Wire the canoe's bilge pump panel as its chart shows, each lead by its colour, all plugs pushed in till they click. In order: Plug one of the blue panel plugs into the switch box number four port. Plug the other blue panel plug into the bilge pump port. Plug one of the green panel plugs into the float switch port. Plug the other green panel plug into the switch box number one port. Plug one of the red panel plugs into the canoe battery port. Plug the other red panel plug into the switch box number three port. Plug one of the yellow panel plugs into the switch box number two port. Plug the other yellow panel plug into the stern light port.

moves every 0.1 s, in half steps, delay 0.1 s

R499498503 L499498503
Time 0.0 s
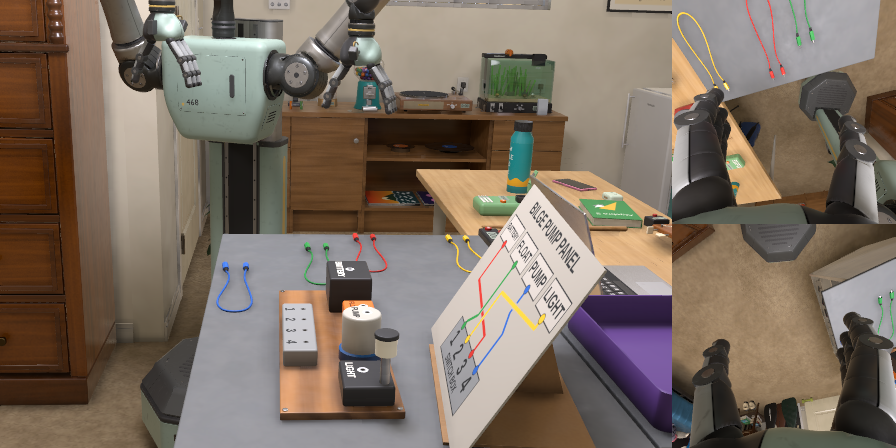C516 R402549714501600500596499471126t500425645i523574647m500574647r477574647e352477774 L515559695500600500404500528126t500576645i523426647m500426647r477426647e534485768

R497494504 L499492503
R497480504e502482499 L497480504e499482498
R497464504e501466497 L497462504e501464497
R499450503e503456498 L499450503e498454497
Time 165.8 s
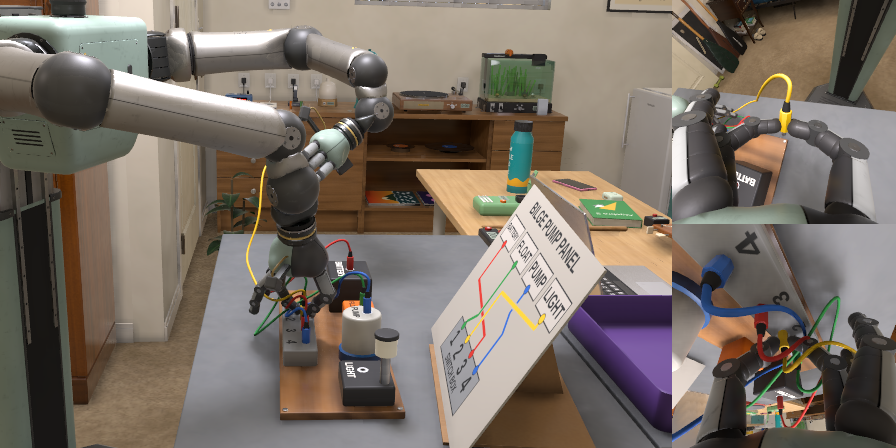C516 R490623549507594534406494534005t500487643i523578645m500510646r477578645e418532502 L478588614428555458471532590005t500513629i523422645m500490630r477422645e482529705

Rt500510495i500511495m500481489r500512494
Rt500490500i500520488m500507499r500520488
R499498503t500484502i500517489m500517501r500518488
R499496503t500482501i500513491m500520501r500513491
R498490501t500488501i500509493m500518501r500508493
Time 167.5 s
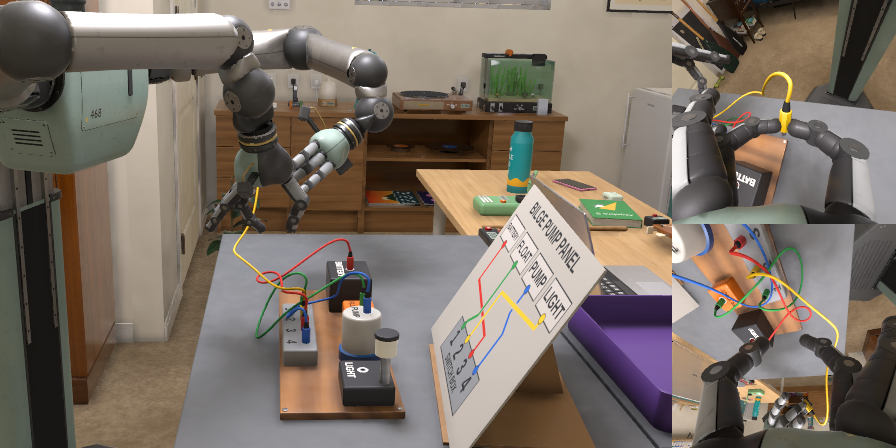C516 R476590563516594529402511519035t500473645i523602629m500526647r477603629e406516497 L478588614428555458471532590005t500513629i523422645m500490630r477422645e482529705

R448446575488474479500
R456452577487474477500
R466460579489474476500
R475468578489474476500
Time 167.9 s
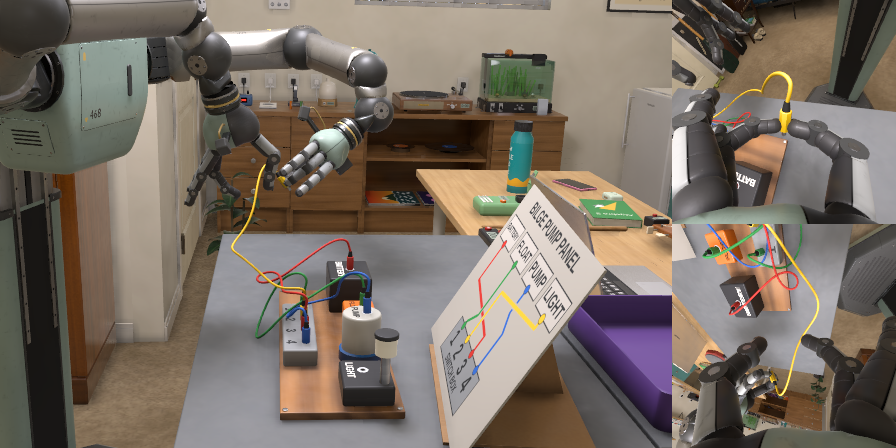C516 R465578579528593524404529498039t500471645i523602629m500528646r477603629e406508500 L478588614428555458471532590005t500513629i523422645m500490630r477422645e482529704

R487474579489474476500e541460548
R497480580489474476500e546462557
R506488579489474476500e550470561 Lt500484491m500529472
R514494577490474478500e551480563
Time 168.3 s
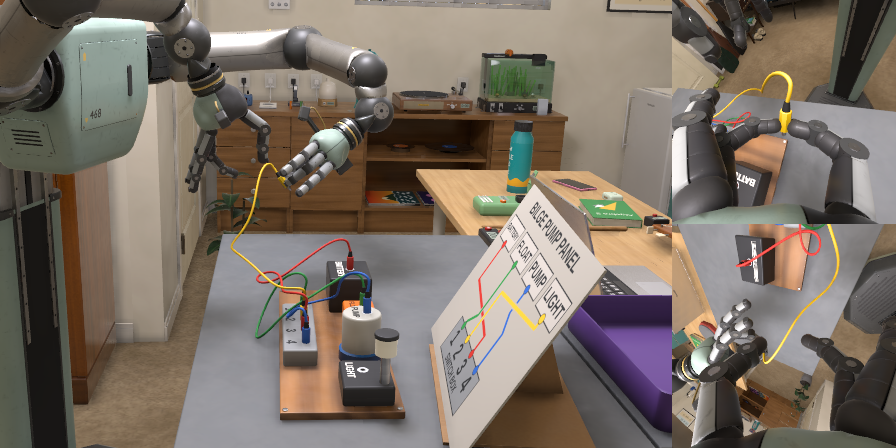C516 R463572598541588523415546474040t500471645i523603629m500528646r477603629e418497514 L478588614428555458471532590005t500513629i523422645m500490630r477422645e482529704

R519502570491478480500e549488559
R521512557493484483500
R521520541496490489500
R518524524499494494500
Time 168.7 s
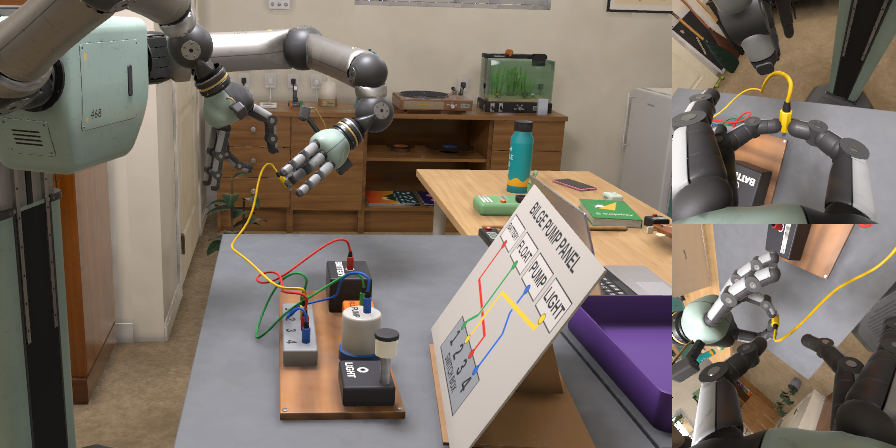C516 R468574612549584523427554459040t500471645i523603629m500528646r477603629e428496526 L478588615428555458471532590005t500513629i523422645m500490630r477422645e482529704

R511520512
R506514506
R501506502
hold
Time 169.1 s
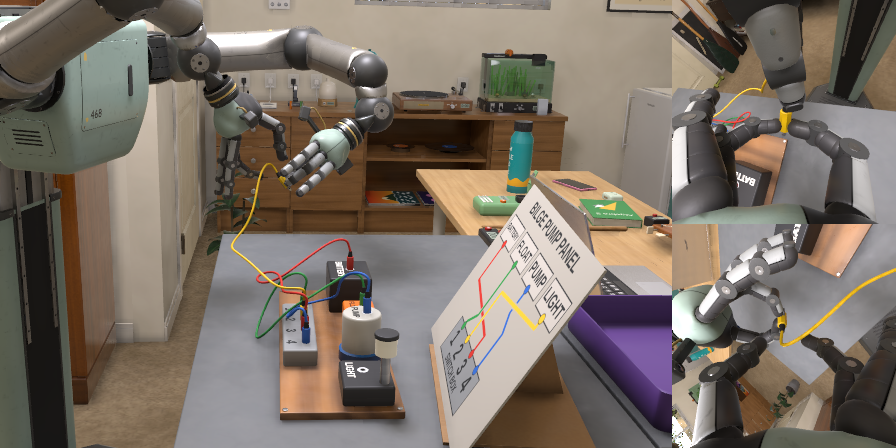C516 R471578615550583524428555458040t500471645i523603629m500528646r477603629e430499528 L478588614428555458471532590005t500513629i523422645m500490630r477422645e482529705

hold
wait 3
R496500497
hold
hold
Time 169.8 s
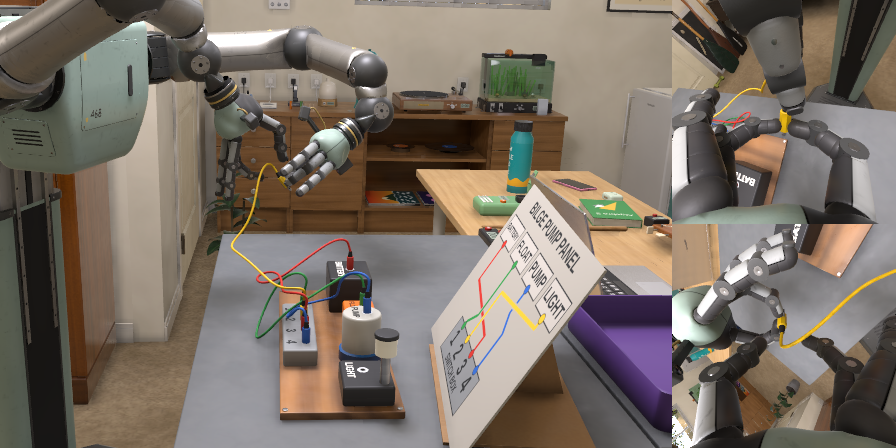C516 R471578614550583524428555458040t500471645i523603629m500528646r477603629e430499527 L478588615428554458471532590005t500513629i523422645m500490630r477422645e482529705

hold
R504504495t500503500m500497500
R511510491498500501500t500505500m500495500
R517516490498502501500t500505500
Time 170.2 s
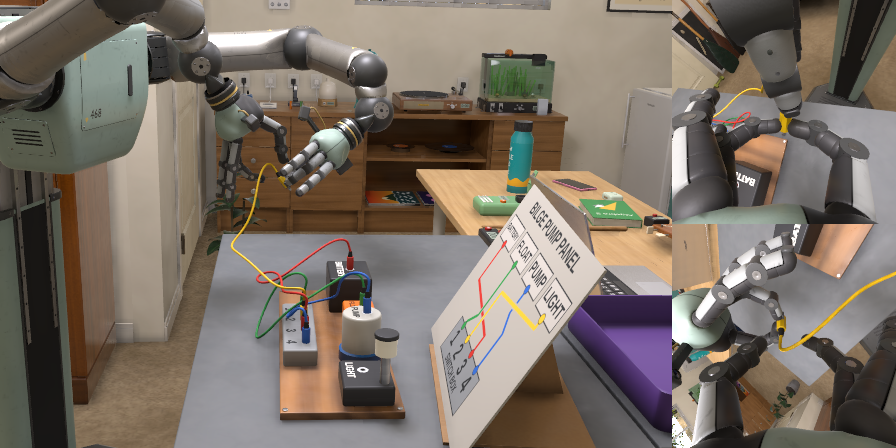C516 R472579614550583524428555458037t500472645i523603629m500527646r477603629e430499527 L478588615428555458471532590005t500513629i523422645m500490630r477422645e482529705

R519520494t500505500m500495500
R513520499t500505500m500495500
R508514502t500505500m500495500
Rt500505500m500495500
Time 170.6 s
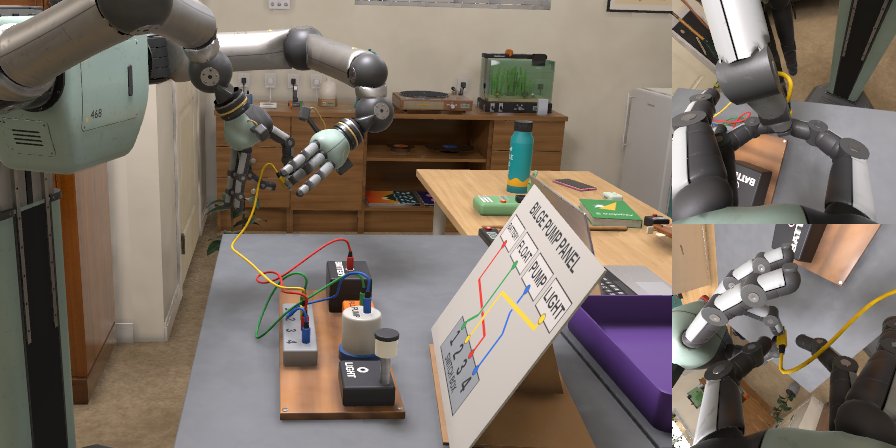C516 R476583613550584523428555458025t500478645i523603629m500521646r477603629e432503527 L478588614428555458471532590005t500513629i523422645m500490630r477422645e482529705

R498500501t500505500m500495500
Rt500505500m500495500
Rt500505500m500495500
Rt500499500m500495500
